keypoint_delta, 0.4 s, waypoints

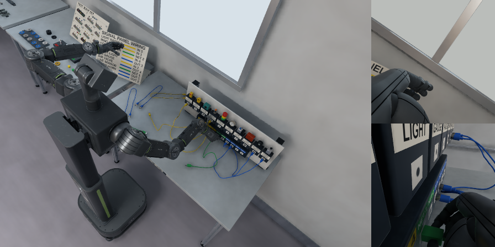R 383 1337 919, 44 80 40, 69 -1 -73, 3, tips 10 29 90, 15 51 94, 6 38 54, -9 36 48, -19 34 43. L -297 1003 1315, 96 26 -12, -12 0 -99, 81, tips 13 10 103, 18 -89 104, 3 -90 105, -11 -90 102, -24 -88 86. Base. Camera 1390, 10 79 60, 99 -13 0

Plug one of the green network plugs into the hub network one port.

R500501500493500506506499493t505493501i500505496m499499508r500497509l501498505 L500501502500501501500501501t500500500 B500500500
